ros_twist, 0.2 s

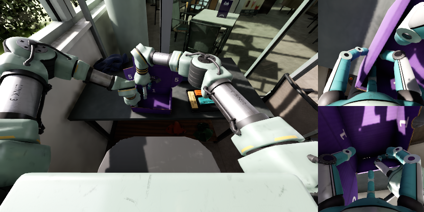R 561 101 907, 0 8 -100, -73 69 6, 81, tips 0 -49 146, 42 24 146, -42 24 146. L 524 161 837, 35 6 -94, 75 -61 24, 8, tips 0 15 144, 12 -8 145, -5 3 144. Base. Camera 100 3 1401, 58 0 -82, 0 -100 0

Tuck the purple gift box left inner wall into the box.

right_twist: {linear: {x: 0.005, y: 0.023, z: -0.013}, angular: {x: 0.00, y: 0.00, z: 0.00}}
right_gripper: {position: 0.081}
right_thumb: {thumb_x: 0.000, thumb_y: 0.000, thumb_z: 0.000}
right_index: {index_x: 0.000, index_y: 0.000, index_z: 0.000}
right_middle: {middle_x: 0.000, middle_y: 0.000, middle_z: 0.000}
left_twist: {linear: {x: 0.000, y: 0.000, z: 0.000}, angular: {x: 0.00, y: 0.00, z: 0.00}}
left_gripper: {position: 0.000}
left_thumb: {thumb_x: 0.000, thumb_y: 0.025, thumb_z: 0.010}
left_index: {index_x: 0.030, index_y: -0.019, index_z: 0.017}
left_middle: {middle_x: -0.028, middle_y: -0.017, middle_z: 0.019}
cmd_vel: {linear: {x: 0.000, y: 0.000}, angular: {z: 0.00}}
